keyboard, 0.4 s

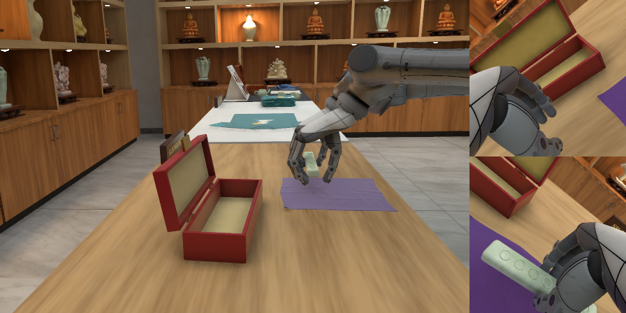R 200 293 1059, -1 100 0, -100 -1 9, 25, tips 15 30 134, 24 71 135, 7 71 135, -11 71 131. L 163 253 800, 0 100 0, 99 0 -11, 29, tips 15 -28 134, 25 -73 135, 6 -73 135, -11 -74 131. Base. Camera 1165, -1 25 97, 100 3 0

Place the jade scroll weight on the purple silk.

R> d24 f21 s47 e1 x15
